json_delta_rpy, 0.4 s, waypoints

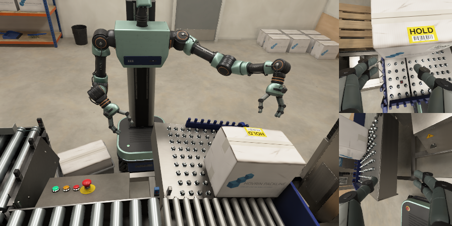R 476 -118 747, 43 60 -67, 8 -77 -63, 79, tips 0 -48 146, 12 48 147, -12 48 147. L 604 618 915, 51 -24 -83, -16 -97 18, 79, tips 0 49 145, 12 -47 147, -12 -47 147. Camera 1452 -63 1613, -77 15 -62, 14 99 7

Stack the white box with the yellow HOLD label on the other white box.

{"right": {"position": {"x": 25.9, "y": 53.0, "z": 56.7}, "rotation": {"roll": 21.5, "pitch": 14.3, "yaw": 2.8}, "grip": 0.63, "thumb": {"thumb_x": 0.0, "thumb_y": 0.2, "thumb_z": -0.1}, "index": {"index_x": 0.0, "index_y": 0.3, "index_z": 0.0}, "middle": {"middle_x": 0.0, "middle_y": 0.3, "middle_z": 0.0}}, "left": {"position": {"x": 83.4, "y": -35.3, "z": 34.3}, "rotation": {"roll": 2.6, "pitch": -9.6, "yaw": 0.1}, "thumb": {"thumb_x": 0.0, "thumb_y": 0.1, "thumb_z": -0.1}, "index": {"index_x": 0.0, "index_y": -0.1, "index_z": 0.0}, "middle": {"middle_x": 0.0, "middle_y": 0.1, "middle_z": 0.0}}}
